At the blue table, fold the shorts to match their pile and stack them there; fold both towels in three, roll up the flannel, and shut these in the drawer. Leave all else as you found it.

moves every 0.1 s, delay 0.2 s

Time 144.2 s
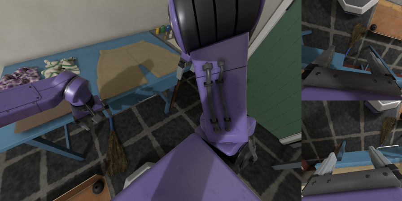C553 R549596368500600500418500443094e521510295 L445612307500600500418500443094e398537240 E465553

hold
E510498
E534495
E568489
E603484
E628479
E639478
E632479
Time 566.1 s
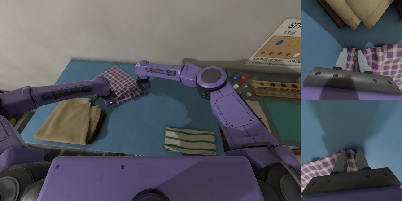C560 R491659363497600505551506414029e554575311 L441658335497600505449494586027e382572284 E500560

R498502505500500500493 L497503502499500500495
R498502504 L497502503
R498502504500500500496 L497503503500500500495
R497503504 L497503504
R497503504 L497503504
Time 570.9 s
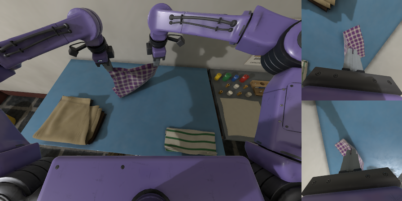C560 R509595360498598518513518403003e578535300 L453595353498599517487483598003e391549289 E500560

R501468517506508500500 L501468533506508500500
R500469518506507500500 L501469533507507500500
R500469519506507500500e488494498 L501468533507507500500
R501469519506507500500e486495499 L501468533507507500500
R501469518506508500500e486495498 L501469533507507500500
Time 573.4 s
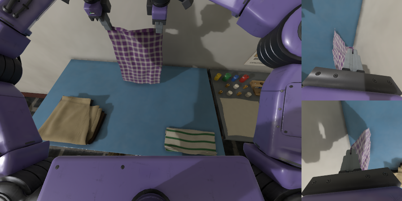C560 R512566380505592539490539409003e567527297 L456566386505592539510461592003e409544300 E500560

R502492522 L501492522
hold
R500499504502500500500
R500500500
L500499499501500500500
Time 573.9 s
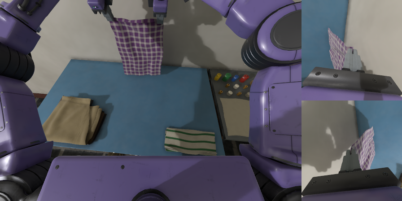C560 R514563391506587549491549413003e561530299 L457563398506587549510451586003e414544302 E500560

hold
hold
hold
hold
L500500500 B499500500
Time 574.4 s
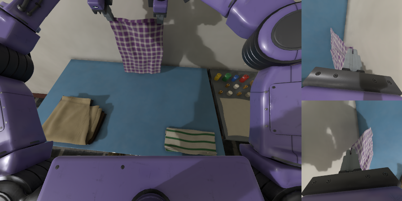C560 R513563391506587550490550414003e562530299 L457562398506587550510450586003e414544302 E500560

B491500500
B478500500
B463500500
B450500500
B440500500
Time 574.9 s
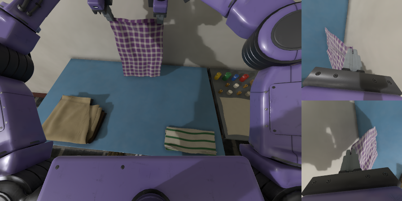C560 R514564391506587549490549414003e562530297 L456564397506587549510451586003e414544300 E500560

B434500500
B434500500
B437500500
B444500500
B455500500
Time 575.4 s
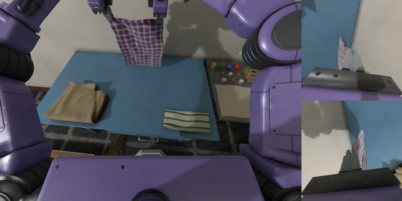C560 R513562391506587550490550414003e562530300 L457562398506586550510450586003e414544303 E500560

B469500500
B485500500
hold
hold
hold
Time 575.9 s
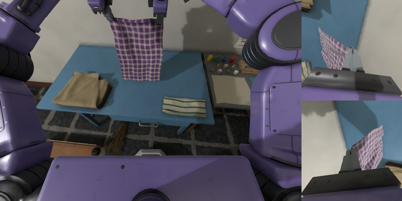C560 R513562392506586550490550414003e562530301 L456562398506586550510449586003e414544304 E500560

hold
hold
hold
hold
hold
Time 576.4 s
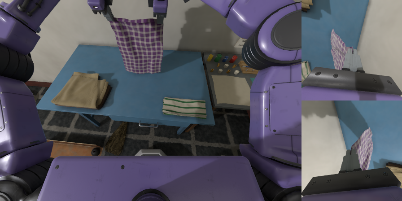C560 R513563391506587550490550414003e562530299 L457562398506587550510450586003e414544302 E500560

hold
hold
R499507493498500500500 L500507493498500500500
R498516487496500500500 L499516487496500500500
R498520481495500501500 L497521481494500501500
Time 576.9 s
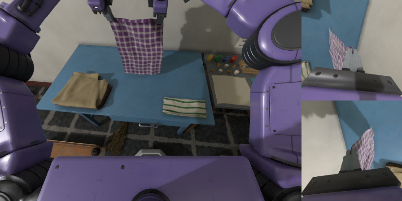C560 R514563391506587549490550414003e562530299 L456563398506587550510450586003e414544302 E500560

R497517477494500501500 L496518477494500501500
R497513473494500501500 L497513474494500501500
R498511472494500500500 L498511472494500501500
R498512472494500500500 L498511472494500500500e484503492
R498512473494500501500 L497513472493500500500e485504493
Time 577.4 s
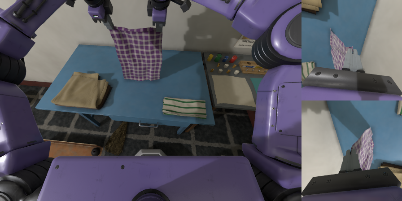C560 R512569384505590544490544411003e566528298 L456569390505590544510456589003e408545299 E500560

R497516471493500501500e512498497 L497516471493501500500
R496520469492500501500e512499498 L496520469492501501500
R497522466492500501500e511499498 L496522467492500501500
R496522465492500501500e511498497 L496523466491500501500
R497522465492500501500e510498497 L497523465491500501500
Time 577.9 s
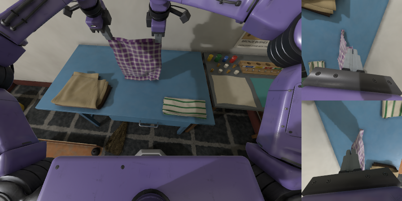C560 R511575372504593536490536407003e571526296 L454575378504593536511464593003e401546295 E500560

R496523466491500501500e508499498 L497523466492500501500
R497524469492501501500e508500499 L497523468493500501500
R497524471493500500500e507501500 L497523471494500501500
R497524473495500500500 L497523473494500500500
R498523473495500500500 L497523474494500500500
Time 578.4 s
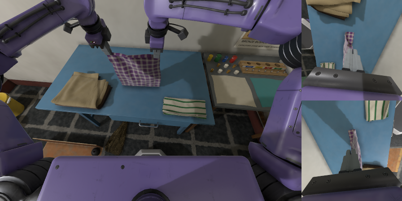C560 R510584359503597526489526404003e576525295 L453584365503597526511474596003e394548291 E500560

R498523474495500501500 L497523473495500500500
R498523474495500501500 L498523473495500501500
R497523474495500501500 L498523473495500501500
R497523473495500500500 L497523474495500501500
R497523473495500500500e503505503 L497523474495500500500
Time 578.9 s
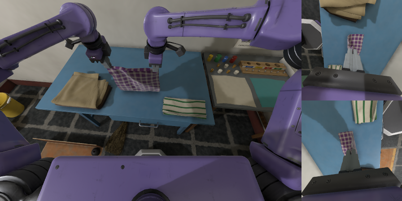C560 R508595346502598518489518402003e578526294 L451595352502598518511482598003e388551287 E500560

R497523473495500500500 L497524474495500500500
R497524473495500501500 L497525473495500500500e491512492
R497525472495500501500 L497526472495500501500e491513492
R498527471495500501500 L497527471495500501500
R497527470495500501500 L497527470495500501500
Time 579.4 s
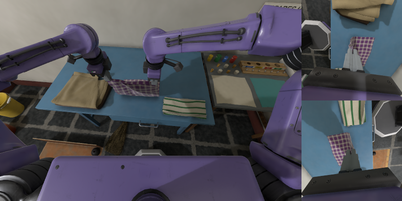C560 R507605335502599511489511401003e579527295 L450606341502599511511489599003e384554283 E500560

R497527470495500500500 L497527470495500500500
R497527471495500500500 L497527470495500500500
R497527471495500500500 L497527471495500500500
R497527471495500501500e497509507 L497526471495500501500
R497525472496500501500e497509507 L498524473495500501500
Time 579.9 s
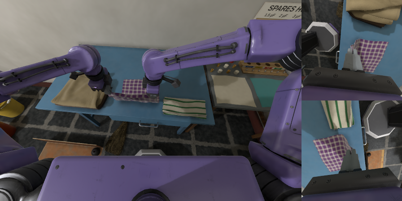C560 R506617322501600504489504401003e579529297 L449617329501600504511496599003e380559278 E500560

R498522473496500501500 L498522474496500501500
R498519475496500501500 L498520475496501500500
R498519476496500500500 L497519475496500500500
R497519476496500500500 L497519475495500500500
R497518477496500500500 L497518477496500501500
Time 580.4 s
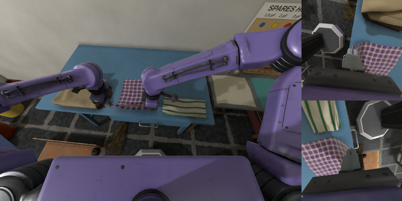C560 R504627311500600498489498401003e577532299 L447627317500600498511502599003e377563274 E500560

R498513483 L498513484497500501500
hold
L500501498499500500500
hold
hold
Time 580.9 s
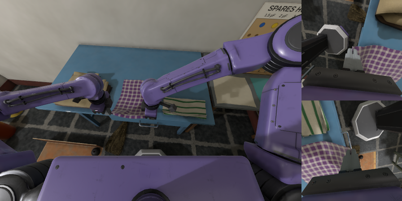C560 R503634303500600493489493401003e574534301 L446634309499600493511507599003e375565272 E500560

R501500507497500501500 L501500507497500500500
R503500514494500501500e511515506 L503500513495500500500e508500516
R504500520491500501500 L504500519492500501500
R505501522490500501500 L505501522492500501500
R504503523491500501500 L505502523491500501500
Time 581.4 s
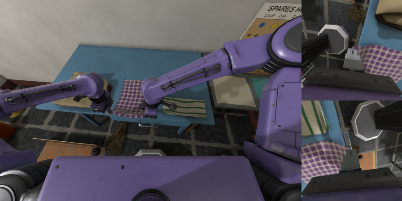C560 R504634304499600491489491401003e576535302 L447634311499600490511510599003e377565274 E500560

R504504523492500501500 L504504522492500501500
R504505523492500501500 L504505523491500501500
R505506523492500501500 L505506523492500500500
R505508522491500501500 L505507523492500500500
R504509521492500501500 L504509521492500501500
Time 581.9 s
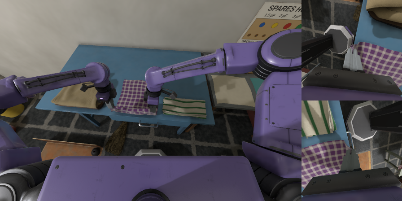C560 R505635314498597477489477403003e579543305 L449635320497597478511522597003e383564284 E500560

R503510519492500501500 L503510519492500501500e519507520
R502510518493501501500 L503510518492500501500
R503510518493500501500 L503510518493500501500
R503510518492500501500 L503510518493500501500
R503512517492500501500e493523506 L503511517493500501500
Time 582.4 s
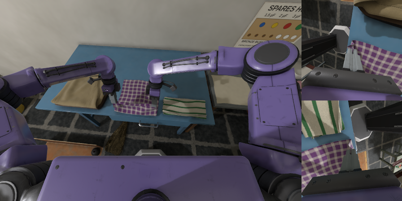C560 R507639323496594466490465407003e577551308 L450639329496594466511535593003e392565294 E500560

R502514515492500501500 L502513516493500501500
R502515514493500501500 L502514515493500501500
R501514514493500501500 L501515514492500501500
R501514514493500501500 L501514514492500501500
R501515513492500500500 L501515513493500500500
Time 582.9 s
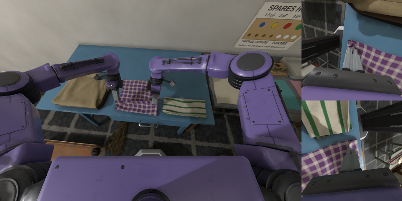C560 R508644330494589455490455411003e574560310 L451644336495589456510545589003e401568301 E500560

R502517512493500500500 L501516512494500500500
R502518510494500500500 L501518510494500501500
R501518509495500501500 L501518509494500501500
R501517508495500501500 L501518508494500501500
R501512506 L501512505
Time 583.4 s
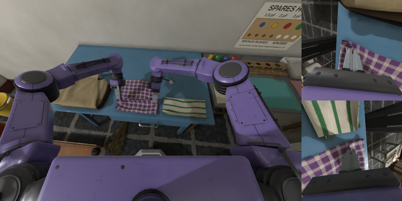C560 R509650335494584446491445417003e567570311 L452650342495584446510554583003e411573306 E500560

R500507503498500500500
R500502500
L500500499
hold
hold
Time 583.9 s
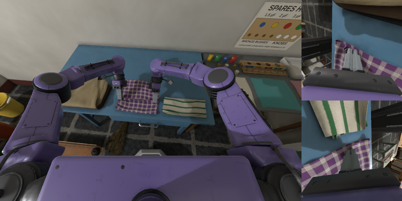C560 R509655337493581442491441420003e562576311 L452655344494581442509559580003e418578308 E500560

R500499499500500500510 L500499499500500500510
R499497497500500500518 L500497497500500500518
R499495495 L499496495
R500495494500500500509 L499496494500500501509
R500495494 L499496495e494500498
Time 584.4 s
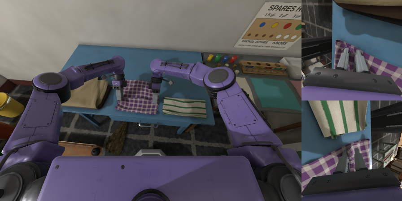C560 R509655337493581442491441420021e563575311 L452655343494581442509558581021e417577308 E500560

R500497495501500499500 L500497496
R500499498506500499500 L500499498506500499500
R500502502513500499500 L500502501513500499500
R500504504518500499500e517480499 L499504504519500498500
R500504505520500498503e516479498 L500504505521500498503
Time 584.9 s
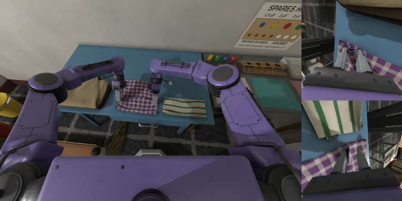C560 R509654335494582443491443419030e565573311 L452654342493582443509558581030e414577307 E500560

R501504505521500498500e513481499 L501504505521500497500
R501504506521500498500e511480498 L501504506520500498500
R501504507520500498500e509480497 L501504507520500498497
R501503507519500498500e505481497 L501504508519500498500
R501503508519500498500 L501504508519500497496
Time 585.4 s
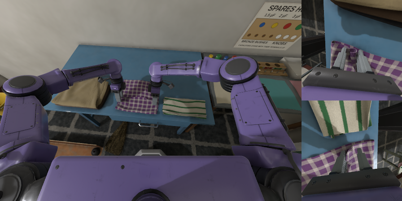C560 R509655337496594465489465407033e571564311 L452655343496594466510535593033e402574302 E500560

R501503509518500498500 L501503509518501498509
R501502513514500498500 L502502513514500498500
R502501517508500499500 L502500517508500499500
R502500521504500500500 L503500521504500499500
R503501523502500500500 L503500522e510505507
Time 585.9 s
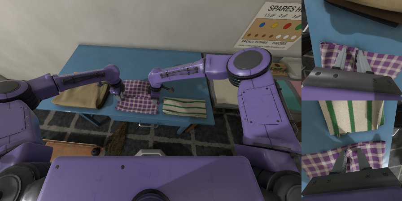C560 R510657341499600495489495401033e572556310 L453657347499600495512505599032e395573297 E500560

R503500522502500500500e497508502 L503500522502500500500e510506507
R503499521502500500504e498509502 L502499521502500500505
R503493522501500500500 L502494522501500500500
R504487523500500500505 L503487523500500500504
R505483524498500500500 L503483525499500500500
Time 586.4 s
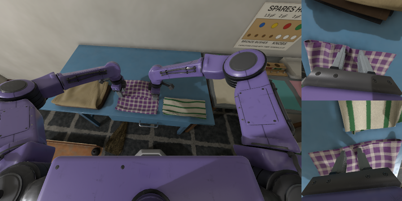C560 R511657350500600499489499401036e570559310 L454657356500600499511501599037e399575299 E500560

R506482524498500500503 L503482524498500500503
R505482524498500500500 L503481524
R505483522 L503482522498500500500
R503488516499500500500 L502487516
hold
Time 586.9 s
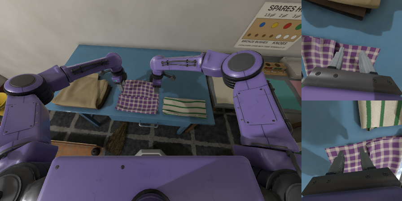C560 R513650360500600497489497401044e569559310 L455651366500600497511503599044e406573304 E500560

hold
hold
hold
hold
R502503510 L501504512
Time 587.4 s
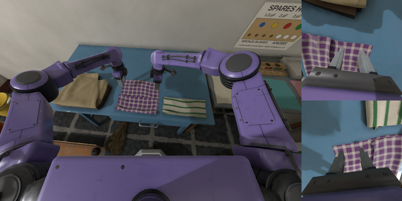C560 R513647364500600496489496401044e568560311 L455647371500600496512504599044e409572305 E500560

R504507521499500500500 L502507525499500501500
R505510529 L503510535e540517514
R506512530 L503511537499500501500
R505511523499500501500 L503512528
R503510515 L501511518
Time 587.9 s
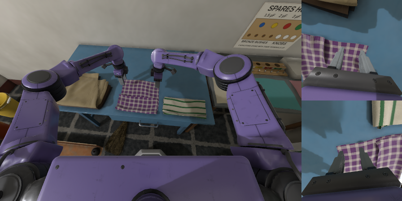C560 R514649370500600495489495401044e564564312 L456649377499600495512505599044e417575309 E500560

R501509509 L501510510
R500510507 L500509507
R500510506 L501509505
R500510503 L501509503
R500508501 L500509501
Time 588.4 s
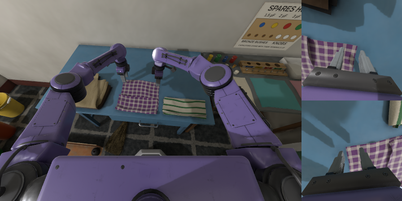C560 R516654377499600494489494401044e558573311 L457654385499600495511505599044e430581311 E500560

R500508500 L500508500500500500500
hold
R500503500 L500503500
hold
hold
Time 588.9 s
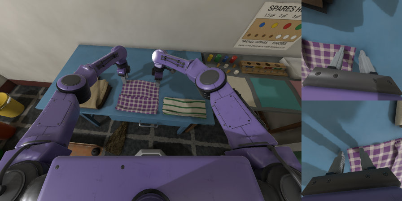C560 R516658377499600494489494401044e555576311 L457657386499600495511505599044e433583311 E500560

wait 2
R500501500 L500501500
R500502500 L500502500
R500503500 L500503500
R500503500 L500503500
R500504499 L500504499
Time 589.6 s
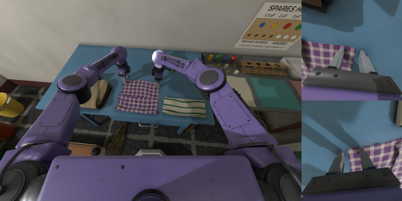C560 R516658377499600495489494401044e555576311 L457658386499600495511505599044e433583311 E500560

R500504499500500500494 L500504499500500500494
R500505498 L500503498
R500504497500500500493 L500503497499500500489
R500504496 L500503496
R499503494499500500493 L499503494499500500493
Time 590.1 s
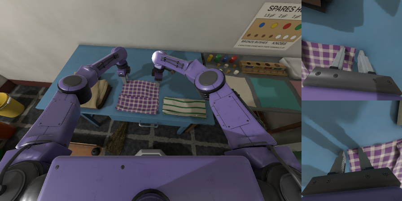C560 R516659378499600495489495401038e555577311 L457659386499600496511504599038e433583311 E500560

R499503493 L499503493
R499503494499500500491 L499502494499500500490
R499502494499500500490 L499503495499500500490
R500503496499500500496 L500503496499500500496
R500503496 L500502496
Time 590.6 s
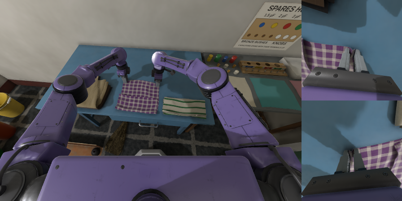C560 R515659376499600496489495401016e557575312 L456659385499600496511504599016e429582311 E500560

R500503496499500500496 L500503496500500500496
R499503495 L499503496
R499503496500500500495 L499503496500500500495
R499503496 L499502496
R500503496 L499503496
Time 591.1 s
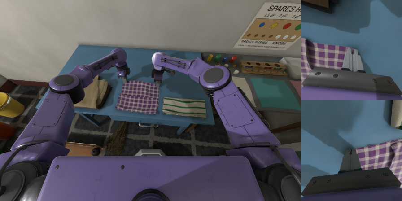C560 R515659374500600495489495401005e558574312 L456659383499600496511504599005e426582311 E500560

R500503497
hold
hold
hold
hold
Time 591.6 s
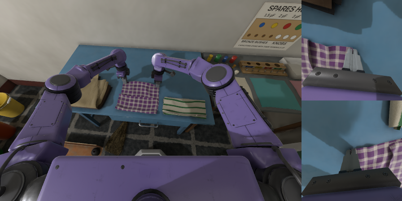C560 R515659373500600495489495401003e560572312 L456659382499600496511505599003e424581310 E500560

R499496498 L501496498499500500500
R498489497 L501489496
R498482494 L501482493
R498479492501501500500 L500479491501500500500
R499479490502500500500 L500479490502500500500
R499480491503500500500 L499480490503500500500
R499480491503500500500 L499480491503500499500
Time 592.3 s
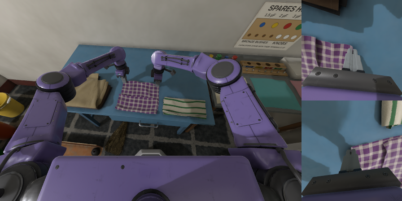C560 R514653371500600496488496401003e562567311 L456653379499600495511505599003e421578309 E500560

R499481491503500500500 L499480491503500499500
R499481487504500499500 L498482487504500499500e476489490
R499483483506500499500 L498483483506500500500e472491487
R498484480507500499500 L498484479507500499500e469489484
R497484478507500500500 L498483478508500499500e470487483
